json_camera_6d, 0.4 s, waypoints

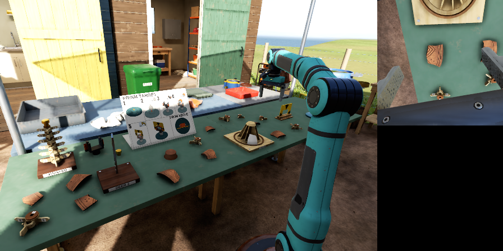R 475 -166 1200, 2 91 41, -68 -29 67, 110. Base. Camera 599, 3 -91 -41
{"arm": {"position": [0.475, -0.166, 1.200], "rotation": [-0.734, 0.295, -0.612, -0.679, -0.292, 0.674], "gripper": 0.110}, "base": [0.000, 0.000, 0.000]}

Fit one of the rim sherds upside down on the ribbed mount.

{"arm": {"position": [0.519, -0.117, 1.244], "rotation": [-0.999, -0.050, 0.005, 0.028, -0.480, 0.877], "gripper": 0.110}, "base": [0.000, 0.000, 0.000]}
